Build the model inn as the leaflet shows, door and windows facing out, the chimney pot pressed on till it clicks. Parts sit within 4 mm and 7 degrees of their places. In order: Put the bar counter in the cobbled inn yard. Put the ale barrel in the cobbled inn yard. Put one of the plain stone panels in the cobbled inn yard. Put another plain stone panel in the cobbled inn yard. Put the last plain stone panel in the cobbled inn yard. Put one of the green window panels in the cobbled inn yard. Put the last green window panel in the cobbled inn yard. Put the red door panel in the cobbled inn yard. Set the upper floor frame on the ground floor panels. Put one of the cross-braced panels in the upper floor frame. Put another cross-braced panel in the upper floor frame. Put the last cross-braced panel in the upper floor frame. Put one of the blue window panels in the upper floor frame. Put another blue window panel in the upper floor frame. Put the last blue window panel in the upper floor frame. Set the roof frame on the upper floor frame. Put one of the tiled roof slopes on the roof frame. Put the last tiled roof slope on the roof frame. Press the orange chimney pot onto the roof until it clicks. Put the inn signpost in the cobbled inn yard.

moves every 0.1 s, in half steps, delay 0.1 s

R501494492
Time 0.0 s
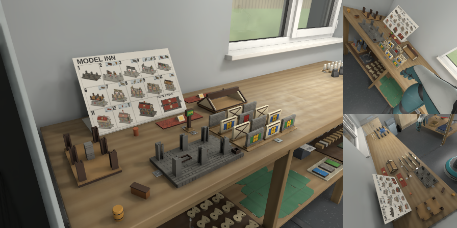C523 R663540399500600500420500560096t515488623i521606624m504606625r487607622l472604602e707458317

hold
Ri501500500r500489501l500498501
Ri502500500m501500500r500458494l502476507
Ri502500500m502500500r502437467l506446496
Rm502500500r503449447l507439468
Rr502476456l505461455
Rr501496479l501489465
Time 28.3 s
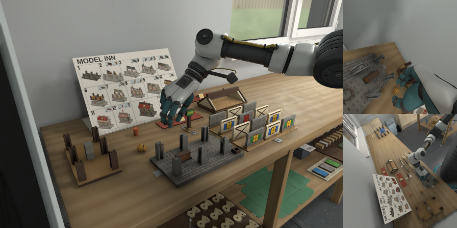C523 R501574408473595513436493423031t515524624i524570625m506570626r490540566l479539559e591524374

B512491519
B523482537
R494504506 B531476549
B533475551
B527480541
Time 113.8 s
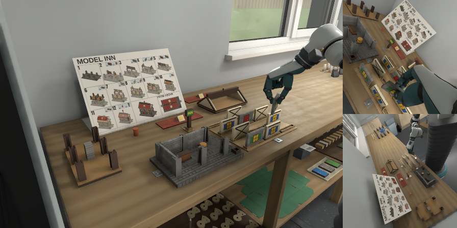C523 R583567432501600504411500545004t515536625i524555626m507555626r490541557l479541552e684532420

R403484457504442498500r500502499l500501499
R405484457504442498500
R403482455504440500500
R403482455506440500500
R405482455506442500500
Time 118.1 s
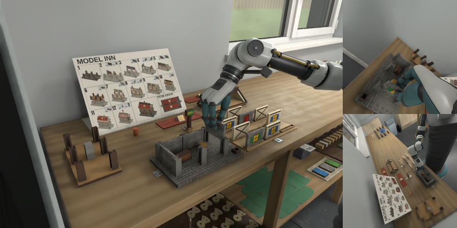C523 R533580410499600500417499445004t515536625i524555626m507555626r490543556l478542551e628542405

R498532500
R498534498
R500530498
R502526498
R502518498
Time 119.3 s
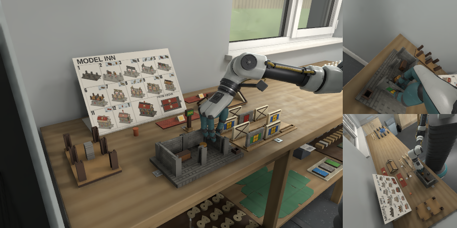C523 R533589410500600499417499445006t515535625i524556626m507556626r490543556l478542551e628542404

Rt500495499i500505499m500505499
Rt500492499i500509499m500509499r500499502l500499501
Rt500496500i500507500m500506500r500498507l500498505
Ri500504500r500498506l500499504
Rt500501500l500499503
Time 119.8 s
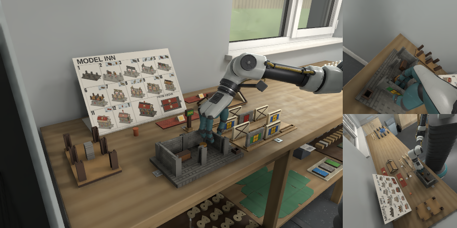C523 R533589410500600499417500445021t515529625i524564626m506564626r490541562l478540555e628542404

Rr500500502l500500502
Rr500500502
Rr500500502l501500502
R502494498r500500502
R502474498l500500502
R502452500r500500501l500500502
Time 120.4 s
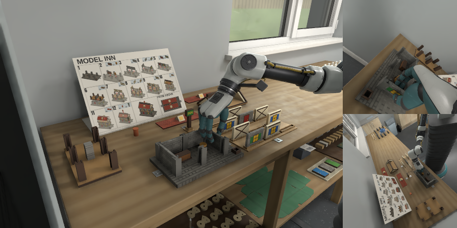C523 R533588410500600499417500445019t515530624i524564625m506564626r490540565l479540558e628542404

R507426509500508500500
R517412521500520500500
R529420542500536498500
R538438557500548498500
R542452563500554500500
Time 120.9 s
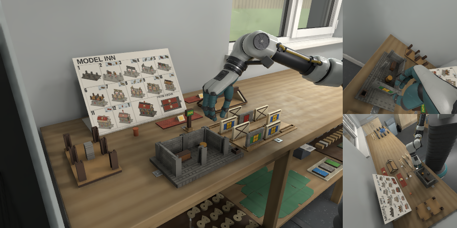C523 R538571418500600499407500464019t515530624i524564625m506564626r490540566l478540560e634541411

R544454565502558500500
R542454565502556500500
R538458561500554500500
R531466548500544500500
R524476534500532498500
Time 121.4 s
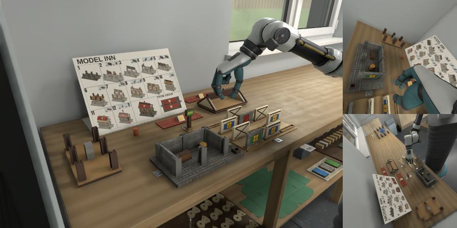C523 R548560434500600500401500511019t515530624i524564625m506564626r490540566l478540560e647538423

R513486517500516498500
hold
hold
hold
hold
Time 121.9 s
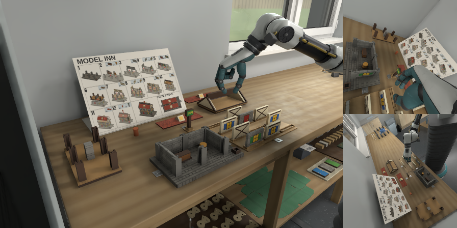C523 R549559436500600500401500515019t515530624i524564625m506564626r490540566l478540560e648537426

B499501501
B495506507
B488516519
B480526531
B475533539
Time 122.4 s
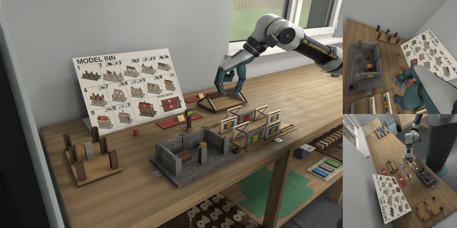C523 R548560426501600499401501510019t515530624i524564625m506564626r490540566l478540560e648538419

R505492488 B473535542
B475532540
B480525531
B488515518
hold
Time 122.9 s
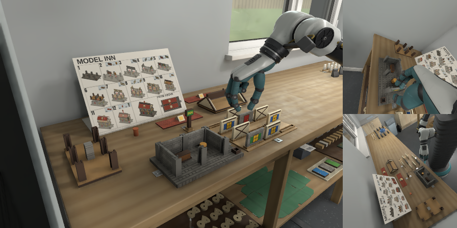C523 R550559395500600500400500498019t515530624i524564625m506564626r490540566l478540560e648537403

hold
hold
hold
hold
hold
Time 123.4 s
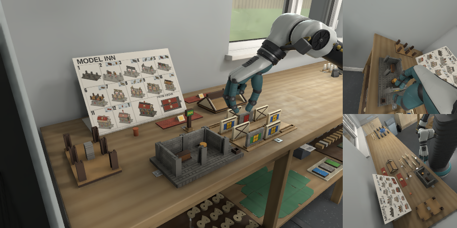C523 R549560397500600500400500498019t515530624i524564625m506564626r490540566l478540560e648537403

hold
hold
hold
hold
hold
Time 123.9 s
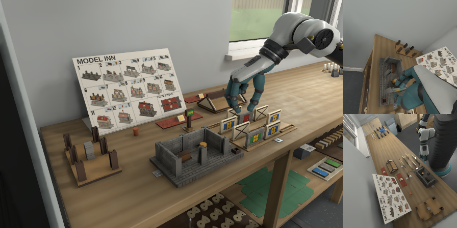C523 R549559396500600500400500498019t515530624i524564625m506564626r490540566l478540560e648537403

R506502502500510500500
R515508511500522500500
R525520522500536500500
R532526530500544500500
R536532535502552500500
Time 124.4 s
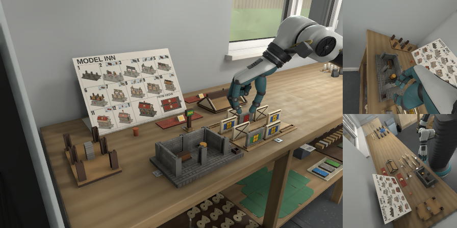C523 R554564402500600499403500523019t515530624i524564625m506564626r490540566l478540560e653538402

R536532535502554500500
R536534535502556500500
R536532535500554500500
R536532537500554500500
R536534535502554498500
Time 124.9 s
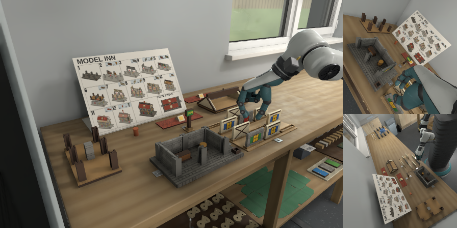C523 R563572411500600499424500565019t515530624i524564625m506564626r490540566l478540560e660540397

R532540532502550498500
R528548528502544500500
R519556517500530500500
R509560509500516500500
R502554502
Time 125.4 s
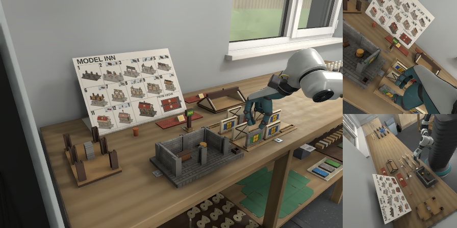C523 R568586416500600500444500583019t515530624i524564625m506564626r490540566l478540560e662542392

R500544498
R500526498
hold
hold
hold
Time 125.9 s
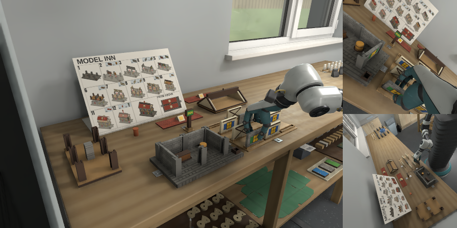C523 R568591416500600500444500583019t515530624i524564625m506564626r490540566l478540560e663543390

Rt500505500i500495500m500494500
hold
Rt500505500i500495500m500494500
Rt500504500i500494500m500494499
Rt500504500i500495500m500494500
Rt500505500i499494500m500497500
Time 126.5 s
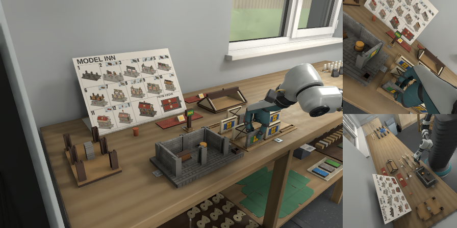C523 R568591416500600500444500583006t515535625i524556626m507555626r490540566l478540560e663543390

Rt500502499i499498499m500499499
Rt500506498i499497499m499497498r500500499l501500499
Rt501510496i499496498m499495497r500500497l501500497
Rt501509497
R498484498r500500497
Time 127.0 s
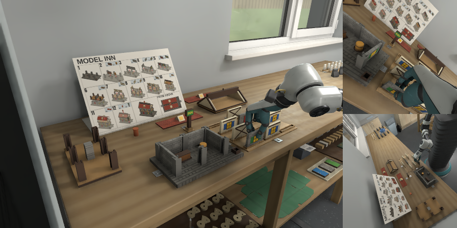C523 R568591416500600500444500583004t515536624i524555626m506555625r490540563l479540557e663543390

R498462496r500500497l500500498
R491434491l500500498
R475412484502500498500r500500497l500500498
R460412477502500496500r500500497l500501498
R450432472502500494500
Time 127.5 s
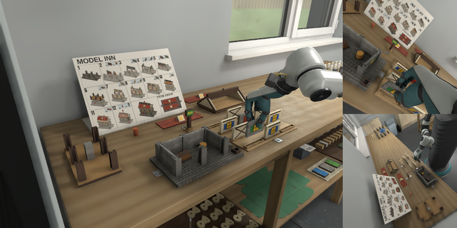C523 R564576414501600501444500583004t515536624i524555626m506555625r490540560l479540554e657543390

R450460470502500494500r500501498l500501498
R456476473
R450478468504500496500
R433470459504500494500r499501499l500501499
R419464452504500494500
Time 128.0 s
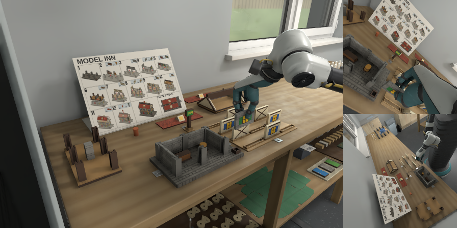C523 R551568407505600503444500583004t515536624i524555626m506555625r490541557l478541552e639544378

R425468457504500494500
R440476464
R456482473502500498500
R460496475502500498500
R452518471502500496500
